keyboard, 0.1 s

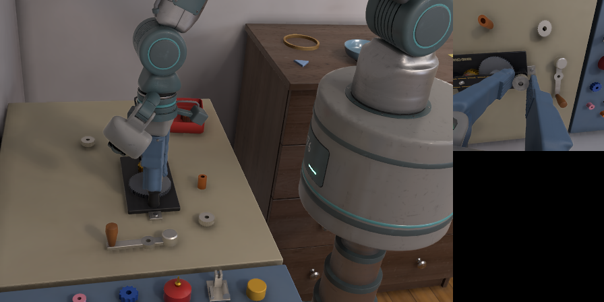R -73 584 824, 0 100 -7, -11 -7 -99, 27. Base. Camera 652, 5 52 85, 100 -10 0

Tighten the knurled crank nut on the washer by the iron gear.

> a2 w1 e12 x8
